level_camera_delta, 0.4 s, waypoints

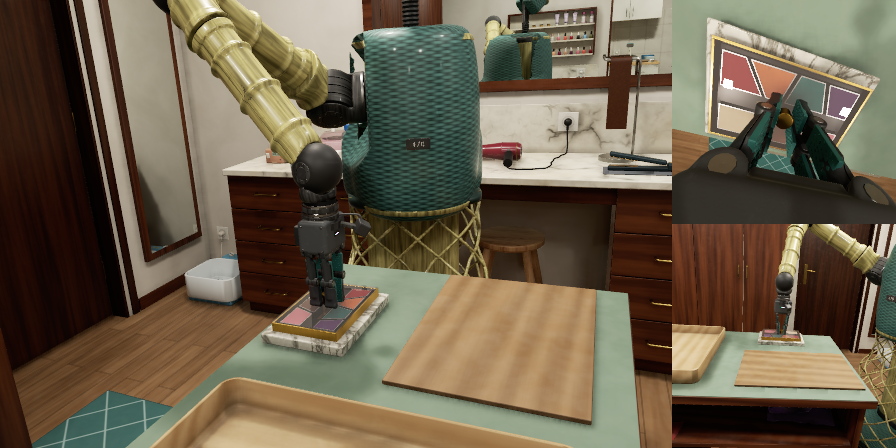R -44 409 921, 0 100 0, -42 0 -91, 17. Base. Camera 464, -2 29 96, 100 7 0

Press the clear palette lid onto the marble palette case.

R499495500500500500523 B500500500
